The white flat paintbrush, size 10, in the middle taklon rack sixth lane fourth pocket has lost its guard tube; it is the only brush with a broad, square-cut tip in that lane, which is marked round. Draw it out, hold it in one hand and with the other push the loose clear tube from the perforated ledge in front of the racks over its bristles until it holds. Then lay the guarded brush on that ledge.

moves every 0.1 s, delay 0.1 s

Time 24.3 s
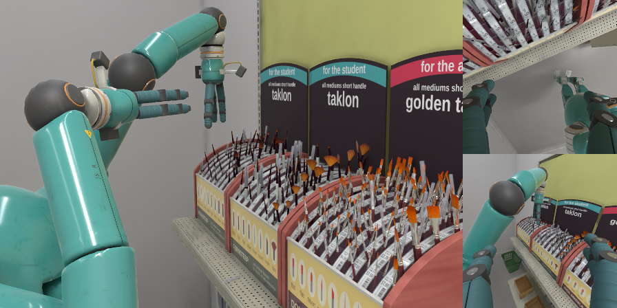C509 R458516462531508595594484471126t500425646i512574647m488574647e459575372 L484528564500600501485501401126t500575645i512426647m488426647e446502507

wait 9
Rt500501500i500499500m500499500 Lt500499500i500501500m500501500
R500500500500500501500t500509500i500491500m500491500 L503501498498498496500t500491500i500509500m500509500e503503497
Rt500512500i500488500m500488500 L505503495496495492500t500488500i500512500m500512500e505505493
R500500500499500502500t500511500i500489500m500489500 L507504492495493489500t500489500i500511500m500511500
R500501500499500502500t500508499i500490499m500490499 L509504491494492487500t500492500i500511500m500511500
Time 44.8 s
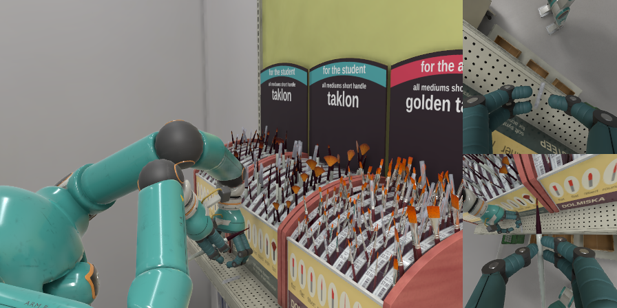C509 R487584488535568564542550424003t500490645i512509646m488510646e466583387 L490621556494600496426499567020t500520630i512482631m488482631e470535493

L500506506503511496500
L500504505502508497500
L500503504501506498500
L500502503501504499500
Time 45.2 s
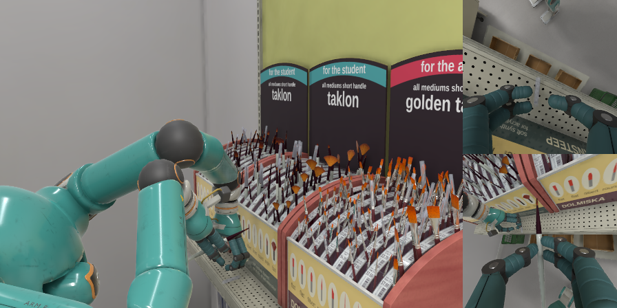C509 R487584488535568564542550424003t500490645i512509646m488510646e466583387 L491623558499600500436500577020t500520630i512482631m488482631e470534493

hold
hold
hold
L502507498e503509497
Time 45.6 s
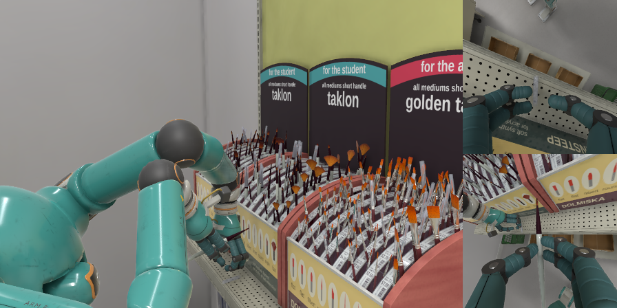C509 R487584488535568564542550424003t500490645i512509646m488510646e466583387 L491623559500600500438499579020t500520630i512482631m488482631e470534493

L503513497499500500500e506518493
L503514497e507522494
L503513499e506518496
L502511499e504514497
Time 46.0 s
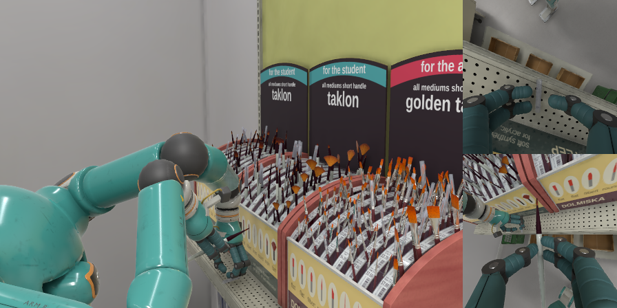C509 R487584488535568564542550424003t500490645i512509646m488510646e466583387 L492629558500600500438500579020t500520630i512482631m488482631e473542491

L500509500500501499500e503513497
L500506500
L500506500500500500500
L500504500
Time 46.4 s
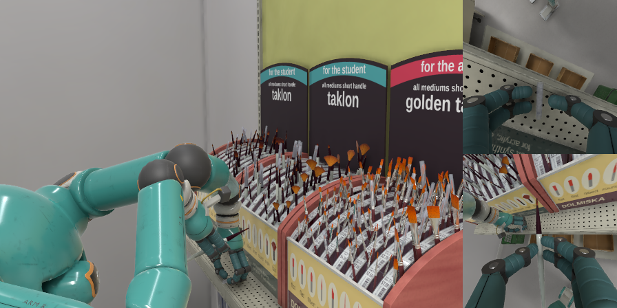C509 R487584488535568564542550424003t500490645i512509646m488510646e465583386 L492632558500600500439500579020t500520630i512482631m488482631e474546491

hold
hold
Lt500494500i500505500m500505500
L500501500
Lt500494500i500505500m500505500
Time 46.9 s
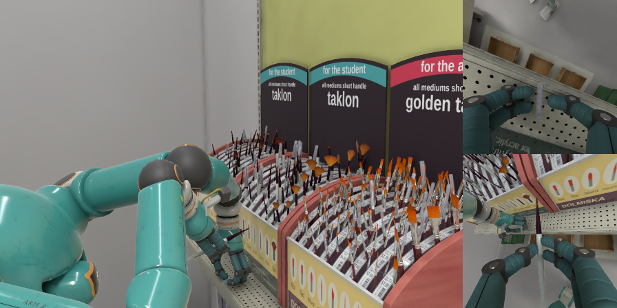C509 R487584488535568564542550424003t500490645i512509646m488510646e465583386 L492632558500600500439500579013t500515629i512485631m488485631e474547491

Lt500496500i500505500m500505500
Li500505500m500505500
Lt500497500i500505500m500505500
Lt500501499i500500499m500500499
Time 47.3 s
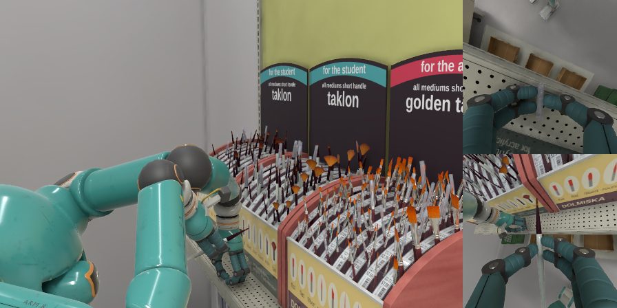C509 R487584488535568564542550424003t500490645i512509646m488510646e465583386 L492632558500600500439500579006t500512630i512490631m488490631e474547491

Lt500499498i500501498m500501498
Lt500498498
Lt500497499i500502500m500502500
Li500502500m500502500
